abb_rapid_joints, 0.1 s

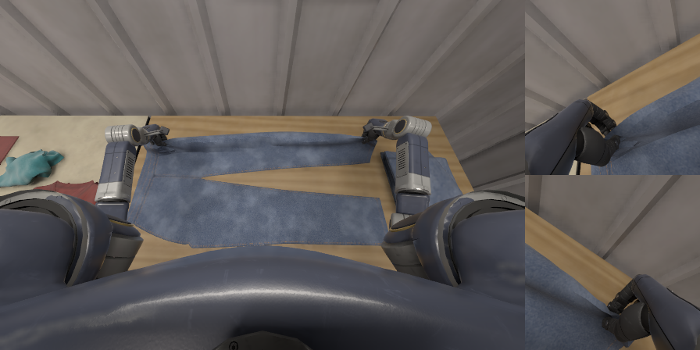R joints 66 38 -55 72 36 -58 -10, 543 -438 910, 0 0 -100, 99 -11 0, 1, tips 15 34 125, 20 50 126, 5 50 126, -13 47 122, -27 49 109. L joints 73 37 -68 77 30 -56 6, 525 428 896, -1 0 -100, -97 -24 1, 0, tips 17 -46 120, 21 -61 126, 5 -58 125, -13 -53 122, -28 -55 110. Torso joints 699. Base. Head 0 66. Camera 94 0 1536, 41 0 -91, 0 -100 0
T_ROB_R: MoveAbsJ [66.0,37.6,-55.0,72.1,35.8,-58.5,-9.6], vmax, fine, tool0;
T_ROB_R: g_MoveTo 1.0;
T_ROB_R: Set_thumb [15.1,34.4,125.0];
T_ROB_R: Set_index [20.1,50.4,125.6];
T_ROB_R: Set_middle [5.2,50.5,125.9];
T_ROB_R: Set_ring [-12.6,47.1,121.7];
T_ROB_R: Set_little [-27.2,48.9,109.3];
T_ROB_L: MoveAbsJ [73.3,36.9,-67.7,77.4,30.1,-56.1,6.4], vmax, fine, tool0;
T_ROB_L: g_MoveTo 0.0;
T_ROB_L: Set_thumb [17.2,-45.7,120.3];
T_ROB_L: Set_index [21.0,-61.5,125.9];
T_ROB_L: Set_middle [4.6,-58.3,125.5];
T_ROB_L: Set_ring [-12.8,-53.1,121.9];
T_ROB_L: Set_little [-27.7,-54.7,109.6];
Set_torso [698.7];
Set_base [0.0,0.0,0.0];
Set_head [0.1,65.9];

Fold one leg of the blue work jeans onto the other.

T_ROB_R: MoveAbsJ [69.6,37.3,-56.2,77.0,36.5,-62.1,-10.0], vmax, fine, tool0;
T_ROB_R: g_MoveTo 0.4;
T_ROB_R: Set_thumb [19.4,70.1,108.4];
T_ROB_R: Set_index [19.3,30.7,116.7];
T_ROB_R: Set_middle [5.3,40.2,120.9];
T_ROB_R: Set_ring [-12.4,47.0,121.1];
T_ROB_R: Set_little [-27.0,49.5,109.2];
T_ROB_L: MoveAbsJ [76.8,36.7,-68.7,81.2,31.9,-58.7,3.8], vmax, fine, tool0;
T_ROB_L: Set_thumb [18.3,-64.8,110.2];
T_ROB_L: Set_index [19.9,-41.4,117.9];
T_ROB_L: Set_middle [4.4,-49.9,121.0];
T_ROB_L: Set_ring [-12.6,-52.3,121.2];
T_ROB_L: Set_little [-27.8,-54.6,109.6];
Set_base [0.1,0.0,0.0];
